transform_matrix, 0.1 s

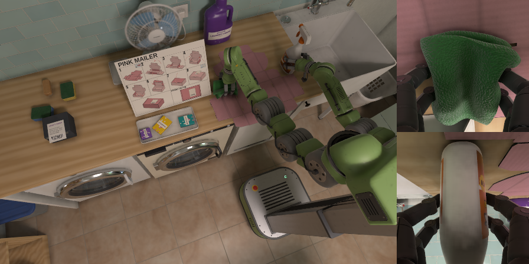R 684 -142 974, 82 1 -57, 0 100 1, 51, tips 18 -33 146, 18 34 146, -18 33 146, -18 -32 146. L 663 249 918, -1 1 -100, -99 13 1, 65, tips 18 44 148, 18 -37 148, -18 -32 147, -18 44 147. Base. Camera 61 643 2021, 34 -14 -93, -33 -94 2
right matrix: -0.574 -0.003 0.819 0.684 0.003 1.000 0.005 -0.142 -0.819 0.005 -0.574 0.974; gripper: 0.051; thumb: 0.018 -0.033 0.146; index: 0.018 0.034 0.146; middle: -0.018 0.033 0.146; ring: -0.018 -0.032 0.146
left matrix: -0.127 -0.992 -0.008 0.663 -0.992 0.127 0.005 0.249 -0.004 0.009 -1.000 0.918; gripper: 0.065; thumb: 0.018 0.044 0.148; index: 0.018 -0.037 0.148; middle: -0.018 -0.032 0.147; ring: -0.018 0.044 0.147
base: 0.000 0.000 0.000

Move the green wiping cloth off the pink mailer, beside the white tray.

right matrix: -0.575 -0.002 0.818 0.684 0.001 1.000 0.004 -0.143 -0.818 0.003 -0.575 0.974; gripper: 0.036; thumb: 0.018 -0.016 0.142; index: 0.018 0.004 0.138; middle: -0.018 0.003 0.138; ring: -0.018 -0.003 0.138
left matrix: -0.130 -0.992 0.001 0.663 -0.992 0.130 0.000 0.248 0.000 -0.001 -1.000 0.912; gripper: 0.062; thumb: 0.018 0.041 0.147; index: 0.018 -0.037 0.146; middle: -0.018 -0.037 0.147; ring: -0.018 0.039 0.147
